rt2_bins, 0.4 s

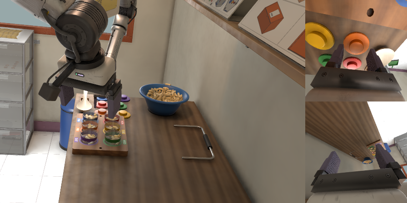R 255 -507 472, 2 31 -95, -100 7 0, 94. L -28 385 47, -1 0 -100, -93 -36 1, 61. Base. Camera 503 -1142 775, -17 91 -39, 96 24 13

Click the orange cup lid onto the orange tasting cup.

0 128 128 128 128 128 128 0 128 127 120 127 128 128 102 128 128 128
